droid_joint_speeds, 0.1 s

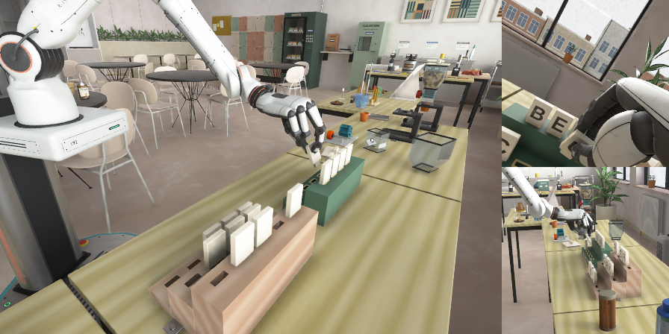R joints -19 43 98 74 -47 -17, 827 127 151, 49 -9 -87, 78 -38 49, 6, tips 22 51 176, 33 80 177, 10 78 177, -15 61 79, -31 59 73. Torso joints 533. Base. Camera 838 -606 418, -22 88 -43, 97 26 2

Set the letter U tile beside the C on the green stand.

[-0.22, 0.36, -0.49, 0.40, -0.09, -0.24, 1.00, 0.000, 0.000, 0.000, 0.000, 0.000, 0.000, 0.000, 0.000, 0.000, 0.000, 0.000, 0.000, 0.000, 0.000, 0.000, 0.000, 0.000, 0.000, 0.00]
